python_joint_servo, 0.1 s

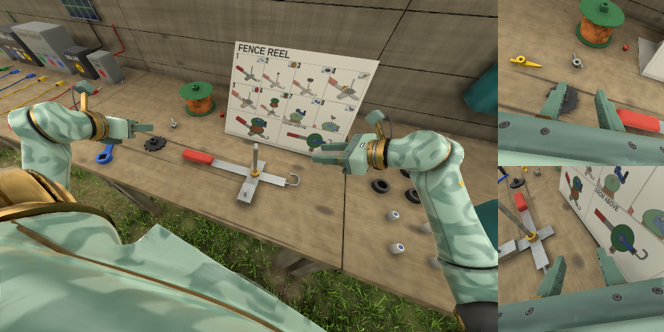R joints 52 21 -37 98 -131 84 -57, 539 -1 89, 16 80 -58, 98 -20 0, 48. L joints -14 29 58 135 -154 97 -30, 363 521 113, 77 14 -62, 20 -98 3, 44. Torso joints 268. Base. Camera 160 35 454, 53 28 -80, 47 -88 0
right.servo_j([0.900, 0.359, -0.649, 1.713, -2.295, 1.472, -0.993])
right.gripper.move(0.048)
left.servo_j([-0.250, 0.507, 1.017, 2.360, -2.687, 1.694, -0.524])
left.gripper.move(0.044)
torso.move(0.268)
base.move(0.000, 0.000, 0.000)

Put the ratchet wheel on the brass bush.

left.servo_j([-0.228, 0.392, 0.944, 2.320, -2.802, 1.553, -0.500])
